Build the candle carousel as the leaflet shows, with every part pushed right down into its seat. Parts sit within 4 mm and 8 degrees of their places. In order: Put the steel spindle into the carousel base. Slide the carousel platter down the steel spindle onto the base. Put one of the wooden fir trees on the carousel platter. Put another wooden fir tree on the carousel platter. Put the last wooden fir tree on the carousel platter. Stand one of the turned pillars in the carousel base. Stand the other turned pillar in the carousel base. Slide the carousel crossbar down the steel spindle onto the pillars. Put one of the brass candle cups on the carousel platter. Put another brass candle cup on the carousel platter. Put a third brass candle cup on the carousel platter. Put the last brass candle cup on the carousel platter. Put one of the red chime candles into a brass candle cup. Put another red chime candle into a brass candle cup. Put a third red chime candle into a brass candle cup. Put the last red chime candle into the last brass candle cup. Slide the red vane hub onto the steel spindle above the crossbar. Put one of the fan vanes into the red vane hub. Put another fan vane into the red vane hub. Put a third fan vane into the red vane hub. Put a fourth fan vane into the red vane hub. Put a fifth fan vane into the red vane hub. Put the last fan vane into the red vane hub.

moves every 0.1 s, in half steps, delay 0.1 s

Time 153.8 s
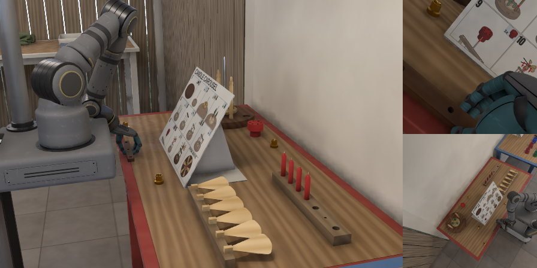C519 R435643616497599514597500524017t513526604i519556605m505556605e443529577

R504488500
R508472501
R527450507
R546432511
R567416518
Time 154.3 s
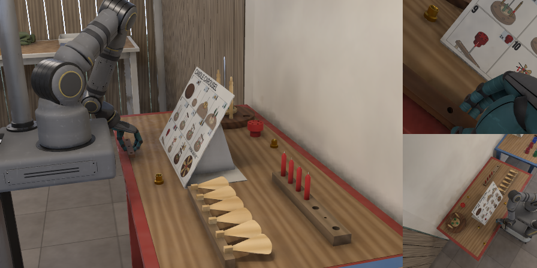C519 R437639616497599514597500524017t513526604i519556605m505556605e443525574

R577406521
R583402522
R586400524502498500500
R586402524
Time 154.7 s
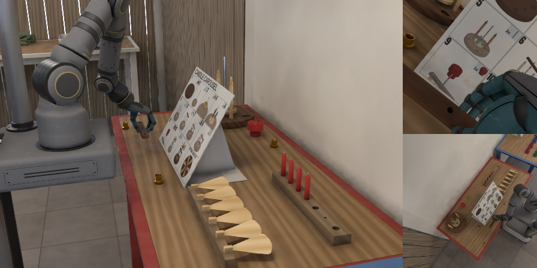C519 R452620621497599514597500524017t513526604i519556605m505556605e440510558

R586402524500496500500
R586402524
R586402524500496500500
R586402524
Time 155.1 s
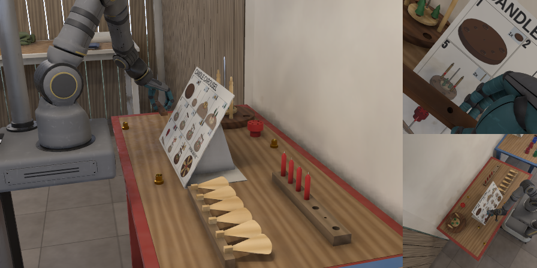C519 R467602625496599514597500526017t513526604i519556605m505556605e436505549

R585402522500496500500
R586402524500496500500e522504479
R587404522500496500500
R583410520
